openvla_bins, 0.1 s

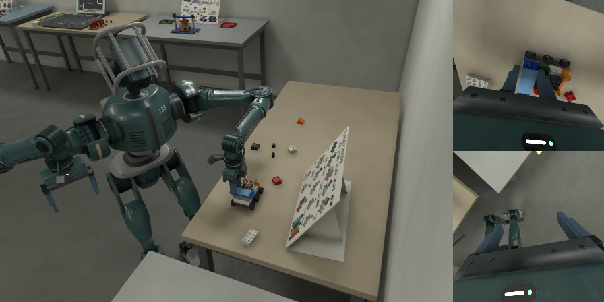R -445 141 1057, 7 81 57, -81 38 -44, 110. L 36 145 1367, 7 82 57, 40 -55 73, 37. Base. Camera 996, -7 -81 -58

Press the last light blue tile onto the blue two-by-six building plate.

128 128 128 128 128 128 255 128 126 126 128 128 128 107 128 128 128
